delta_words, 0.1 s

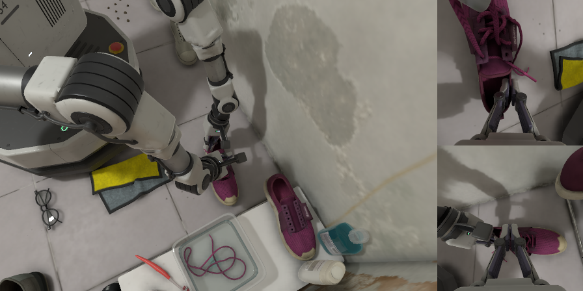R 72 785 305, 45 72 52, 41 36 -84, 2. L 12 882 382, -21 93 -30, -95 -26 -16, 4. Camera 947, 5 91 40, 100 -5 0

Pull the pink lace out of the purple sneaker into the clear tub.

R left 20 down 2 near 5 tipaway 0 close 2 L left 1 down 3 tipaway 0 close 3
